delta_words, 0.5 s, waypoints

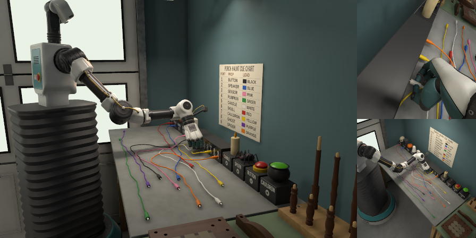R 97 408 1287, 16 97 20, 26 16 -95, 0, tips 16 34 106, 19 55 109, 7 45 62, -10 42 56, -22 42 51. Base. Camera 419, 0 19 98, 100 2 0

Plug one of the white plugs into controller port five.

R left 30 up 15 near 9 tipaway 0 close 1t503512493i503486491m500499501r500500501l501499501 B500500500
